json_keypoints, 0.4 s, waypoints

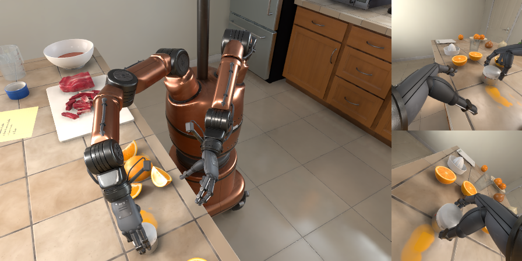R 604 -530 55, 4 18 -98, 98 -18 1, 70, tips 13 -1 104, 20 80 106, 5 82 105, -9 34 56. L 557 -368 81, 3 -78 -63, -100 -1 -3, 81, tips 13 11 103, 20 -89 104, 5 -89 105, -9 -34 56. Camera 999 -594 694, -68 37 -63, 48 88 0
{"right": {"points": [599.0, -551.7, 172.5, 559.4, -521.6, 54.4, 647.9, -537.5, 54.9], "thumb": [12.9, -1.4, 104.5], "index": [19.7, 80.0, 105.5], "middle": [5.2, 82.3, 105.5], "ring": [-8.7, 33.8, 55.6]}, "left": {"points": [553.4, -274.4, 156.6, 506.4, -368.3, 79.8, 606.9, -367.5, 83.1], "thumb": [12.6, 10.6, 103.2], "index": [19.8, -88.9, 104.3], "middle": [5.3, -89.4, 105.3], "ring": [-8.7, -34.1, 56.0]}}

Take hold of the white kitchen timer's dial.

{"right": {"points": [599.1, -551.6, 172.3, 566.9, -523.0, 54.2, 640.7, -536.2, 54.7], "thumb": [12.9, 7.1, 104.5], "index": [19.7, 72.2, 105.5], "middle": [5.1, 74.2, 105.4], "ring": [-8.7, 33.8, 55.5]}, "left": {"points": [553.4, -274.6, 156.3, 506.4, -368.5, 79.5, 606.9, -367.7, 82.8], "thumb": [12.6, 10.3, 103.3], "index": [19.9, -89.0, 104.3], "middle": [4.8, -89.5, 105.3], "ring": [-8.7, -34.1, 55.9]}}
